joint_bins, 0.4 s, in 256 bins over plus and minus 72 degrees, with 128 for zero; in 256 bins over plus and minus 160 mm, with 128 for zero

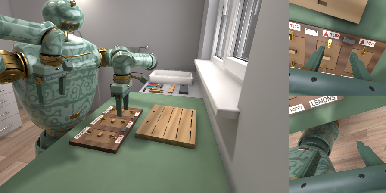R joints 149 45 -103 140 160 -100 100, 323 -168 168, -15 -5 -99, 33 -95 0, 84. L joints 108 15 -81 99 132 -122 146, 506 15 93, 1 0 -100, 35 -94 0, 59. Torso joints 145. Base. Camera 926 -443 377, -53 78 -34, 82 57 2

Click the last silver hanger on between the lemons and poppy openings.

128 128 128 128 128 128 128 194 151 146 126 154 151 133 136 162 127 128 128 128
